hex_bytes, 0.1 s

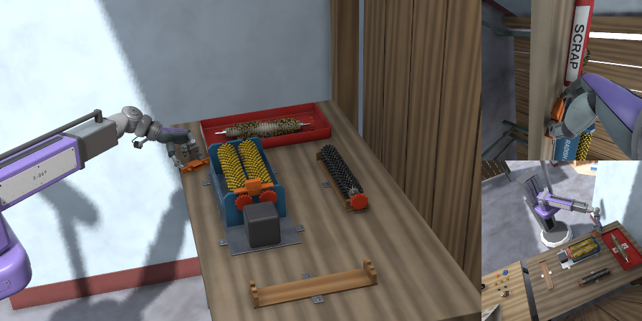R -234 1028 1785, 48 61 -63, 80 -1 60, 32, tips 15 12 122, 16 82 123, 6 36 87, -8 31 79, -18 32 70. Base. Camera 1042, -4 50 86, 100 8 0

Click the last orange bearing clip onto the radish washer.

800800800800800800AEC800800800800800800800800800800800800800800800800800800
